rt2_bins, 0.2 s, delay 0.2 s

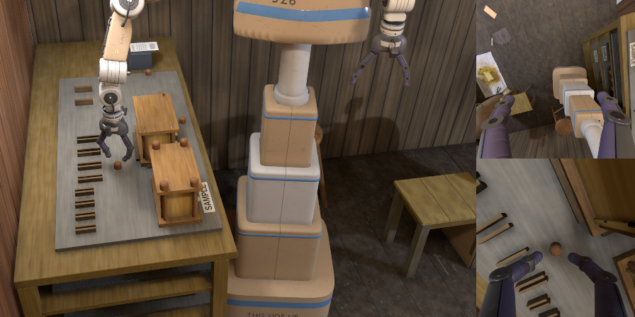R 288 -566 63, 0 0 -100, 29 96 0, 40, tips 0 -29 146, 0 27 147. L 360 195 418, 0 0 -100, 0 -100 0, 126, tips 0 75 146, 0 -74 147. Base. Camera 1759 -211 1205, -79 2 -61, -1 100 4

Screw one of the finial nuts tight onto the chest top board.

0 128 128 119 128 128 128 173 128 128 128 128 128 128 128 128 128 128 128 128 0 128 128 128 128 128 128 128 128 128
